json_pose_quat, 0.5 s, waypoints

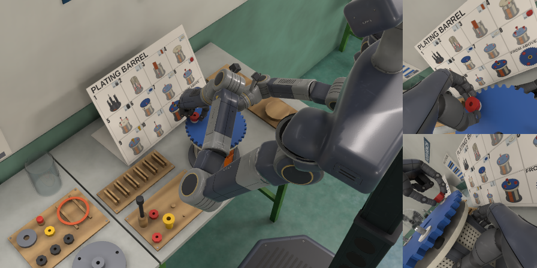R 456 -35 85, -39 91 -14, 92 39 0, 87, tips 15 -7 124, 21 95 125, 4 95 126, -12 95 121, -28 91 108. L 498 40 182, -1 0 -100, -99 -16 1, 25, tips 16 -25 124, 24 -65 125, 6 -66 125, -10 -40 66, -21 -39 60. Base. Camera -102 819 1331, 37 -50 -78, -79 -61 2
{"right": {"position": [0.456, -0.035, 0.085], "rotation": [0.548, -0.416, -0.630, -0.360], "gripper": 0.087, "thumb": [0.015, -0.007, 0.124], "index": [0.021, 0.095, 0.125], "middle": [0.004, 0.095, 0.126], "ring": [-0.012, 0.095, 0.121], "little": [-0.028, 0.091, 0.108]}, "left": {"position": [0.498, 0.040, 0.182], "rotation": [0.001, 0.761, -0.648, -0.002], "gripper": 0.025, "thumb": [0.016, -0.025, 0.124], "index": [0.024, -0.065, 0.125], "middle": [0.006, -0.066, 0.125], "ring": [-0.010, -0.040, 0.066], "little": [-0.021, -0.039, 0.060]}, "base": [0.000, 0.000, 0.000]}

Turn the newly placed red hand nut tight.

{"right": {"position": [0.456, -0.034, 0.085], "rotation": [0.547, -0.416, -0.630, -0.360], "gripper": 0.072, "thumb": [0.015, 0.024, 0.127], "index": [0.020, 0.077, 0.126], "middle": [0.004, 0.087, 0.125], "ring": [-0.012, 0.090, 0.121], "little": [-0.028, 0.092, 0.109]}, "left": {"position": [0.497, 0.042, 0.182], "rotation": [-0.001, 0.344, -0.939, -0.002], "gripper": 0.007, "thumb": [0.018, -0.056, 0.113], "index": [0.022, -0.051, 0.121], "middle": [0.005, -0.052, 0.119], "ring": [-0.010, -0.040, 0.060], "little": [-0.020, -0.040, 0.054]}}
